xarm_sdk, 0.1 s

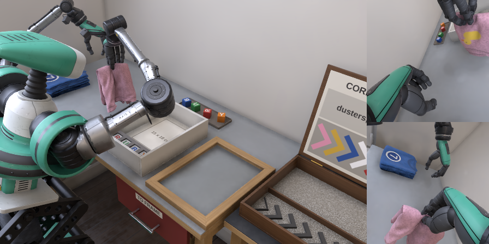R 473 86 217, 0 1 -100, 46 89 1, 0, tips 13 35 124, 21 48 125, 3 49 126, -13 48 122, -28 49 110. L 539 288 186, 0 0 -100, -72 69 0, 31, tips 15 -24 124, 21 -70 125, 4 -70 126, -12 -70 121, -28 -72 109. Base. Camera -276 -1080 873, 58 59 -56, 72 -69 2
right.set_servo_cartesian([473.0, 86.2, 217.3, 179.6, -0.1, 152.5])
right.set_gripper_position(0)
right.move_thumb(12.7, 35.3, 123.8)
right.move_index(21.2, 48.0, 124.9)
right.move_middle(2.7, 49.3, 126.2)
right.move_ring(-12.8, 47.6, 122.2)
right.move_little(-27.9, 48.7, 109.5)
left.set_servo_cartesian([538.7, 288.0, 186.3, 179.9, 0.1, -133.9])
left.set_gripper_position(276)
left.move_thumb(15.3, -23.6, 124.3)
left.move_index(20.9, -69.8, 125.4)
left.move_middle(4.1, -69.8, 125.5)
left.move_ring(-12.3, -70.1, 121.3)
left.move_little(-27.9, -71.8, 109.2)
base.move(0.0, 0.0, 0.0)

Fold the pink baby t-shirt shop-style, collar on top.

right.set_servo_cartesian([473.5, 84.8, 225.9, 179.6, -0.1, 151.6])
right.move_thumb(20.3, 73.4, 104.0)
right.move_index(18.2, 26.2, 113.2)
right.move_middle(4.9, 36.4, 119.3)
right.move_ring(-12.7, 47.3, 122.0)
left.set_servo_cartesian([538.8, 288.2, 186.6, 179.9, 0.1, -133.9])
left.set_gripper_position(275)
left.move_thumb(15.3, -23.7, 124.3)
left.move_index(20.9, -70.6, 125.4)
left.move_middle(3.9, -70.5, 125.1)
base.move(0.2, -0.1, 0.0)
